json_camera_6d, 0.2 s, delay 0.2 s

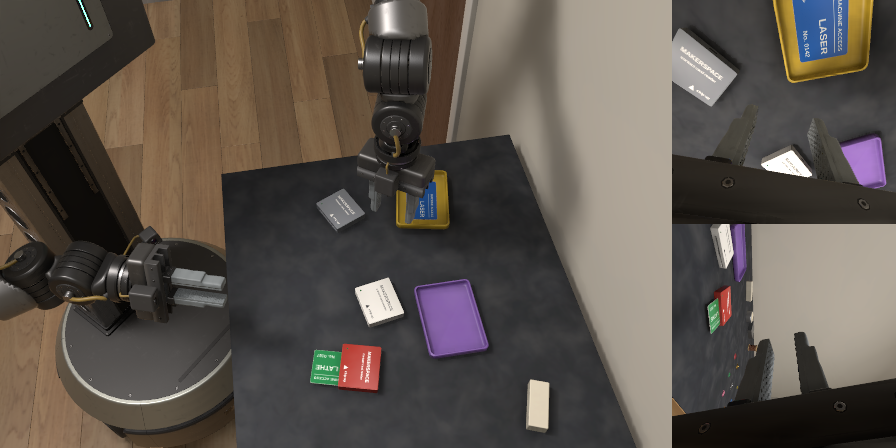R -172 97 946, 98 12 -13, 2 -82 -57, 22. L 94 -25 1085, 2 64 77, 89 34 -31, 50. Camera 955, -4 -58 -82
{"right": {"position": [-0.172, 0.097, 0.946], "rotation": [0.173, -0.561, 0.809, 0.023, -0.819, -0.573], "gripper": 0.022}, "left": {"position": [0.094, -0.025, 1.085], "rotation": [0.456, -0.688, 0.565, 0.890, 0.336, -0.309], "gripper": 0.050}}

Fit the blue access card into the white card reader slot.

{"right": {"position": [-0.172, 0.098, 0.946], "rotation": [0.174, -0.562, 0.809, 0.023, -0.819, -0.574], "gripper": 0.022}, "left": {"position": [0.110, -0.034, 1.101], "rotation": [0.351, -0.738, 0.576, 0.936, 0.258, -0.239], "gripper": 0.060}}
